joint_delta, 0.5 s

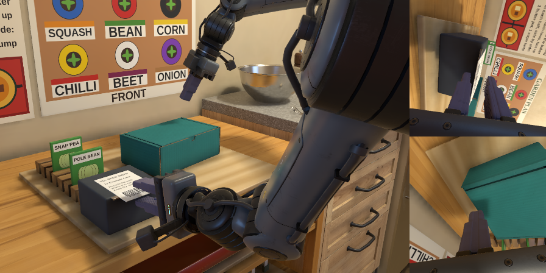R joints 61 18 -72 63 -56 -23 41, 633 -40 167, 31 31 -90, -93 28 -23, 0. L joints -24 49 -43 93 48 12 -45, 372 351 94, 98 -12 -17, 17 -2 99, 24. Torso joints 778. Base. Camera -111 760 406, 61 -73 -31, -76 -65 1

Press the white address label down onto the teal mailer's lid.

L505499501499495497500476 B500500500
